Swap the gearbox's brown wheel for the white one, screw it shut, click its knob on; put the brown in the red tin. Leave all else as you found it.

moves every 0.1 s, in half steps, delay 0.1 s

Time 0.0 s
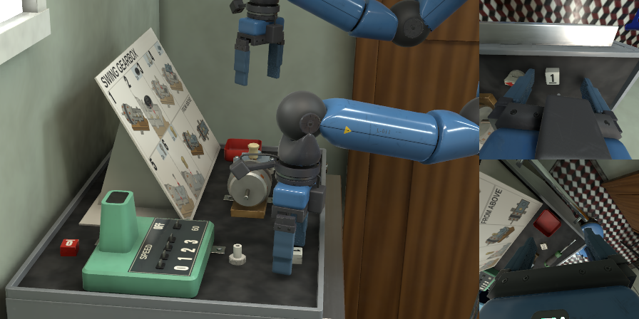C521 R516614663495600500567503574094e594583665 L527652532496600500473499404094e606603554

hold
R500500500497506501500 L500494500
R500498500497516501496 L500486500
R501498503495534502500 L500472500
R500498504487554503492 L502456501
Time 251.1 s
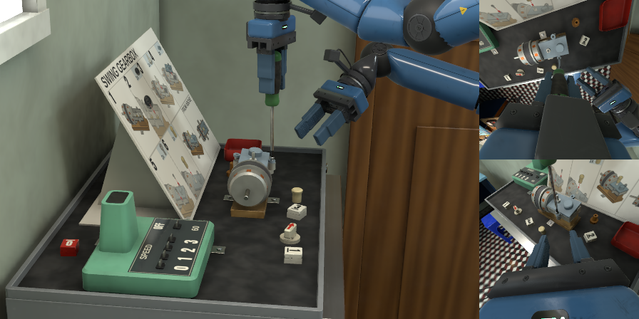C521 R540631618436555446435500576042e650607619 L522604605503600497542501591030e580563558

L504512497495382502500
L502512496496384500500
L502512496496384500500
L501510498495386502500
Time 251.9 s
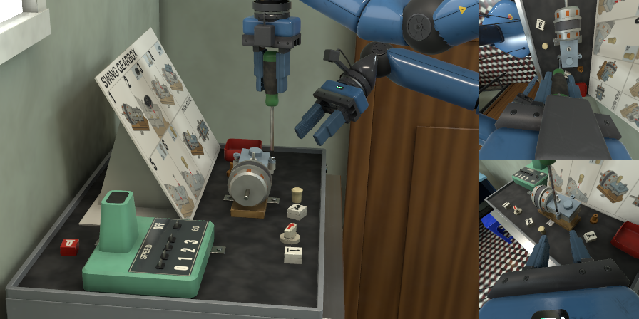C521 R540631619436555446435500576042e650607619 L521604605503600497406504534030e580562558

hold
hold
L503508499498484499500
L503508499498466499500
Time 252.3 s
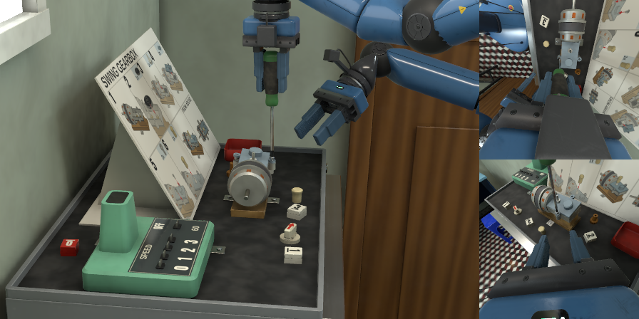C521 R540631619436555446435500576042e650607619 L521604605503600497404504527030e580562558

L504510497497448501500
L504512497497430501500
L504512497496420500500
L501510498496420500500
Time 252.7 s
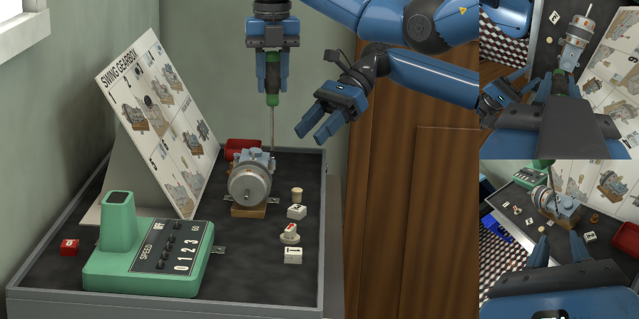C521 R540631618436555446435500576042e650607619 L522604605503600497401503489030e580563558

L501510498496428500500
L501508498497440501500
L501506498498464499500
hold
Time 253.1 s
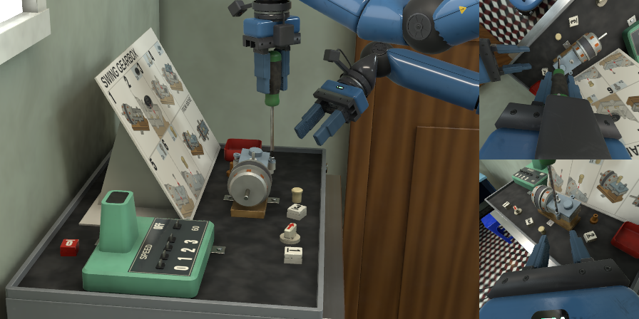C521 R540631619436555446435500576042e650607619 L522604605503600497420501439030e580562558

hold
hold
L503504499
L503502499
L500496500
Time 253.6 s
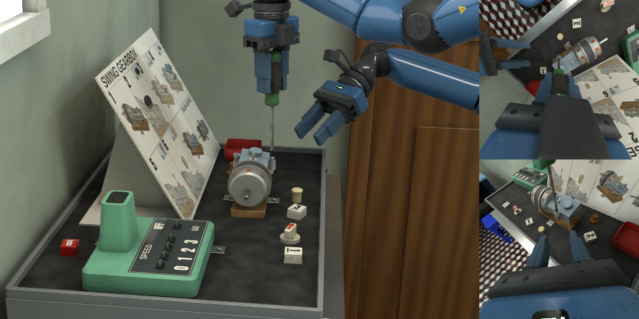C521 R540631619436555446435500576042e650607619 L522604605504600497424501435030e580562558

L500490500
R496498498505498498500 L500486500
R490496493515496497500 L500486500
R480494487530492495500 L496486494503498504500
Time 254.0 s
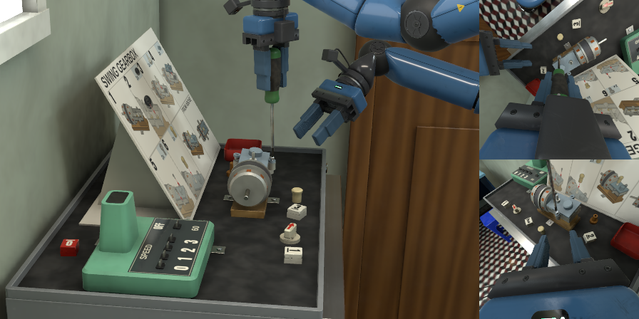C521 R539631618437557447434498575042e650607620 L521602605504600497424501435030e580561558

R470492485541486490496 L489486486508498506500
R465490480549480487500 L478486469512496511500
R460486477553476484494 L465482453519494516500
R460486477553474480500 L457480440525494522500
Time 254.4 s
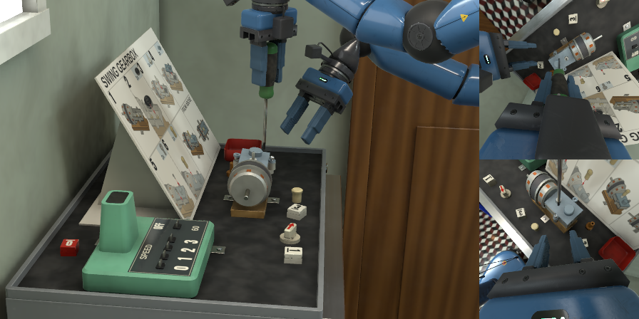C521 R532629615448577462425480563037e640605620 L518599601497600504425501433030e580565555

R461484480551472479500 L452480431530492524500
R462482478548470475500 L457484422533490528500
R463482479547470474496 L464488417531490532500
R464482482542470474500 L472496414530490533500
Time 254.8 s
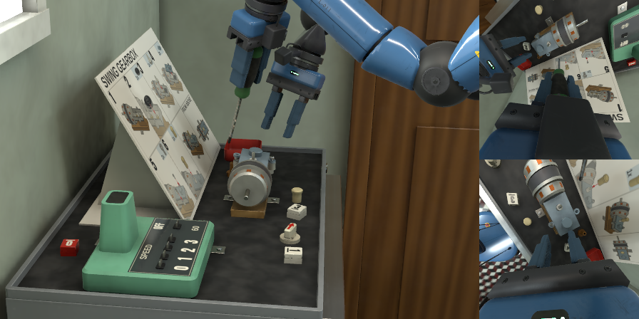C521 R523626610470594486409476535031e619597617 L508595584476594526430502429030e582578540

R468482484536472473500 L480502411529488535500
R478484486526478480500 L488506409528488534500
R488490492515486488500 L494508414524490532500
R496496498508494493500 L500506435519492525500
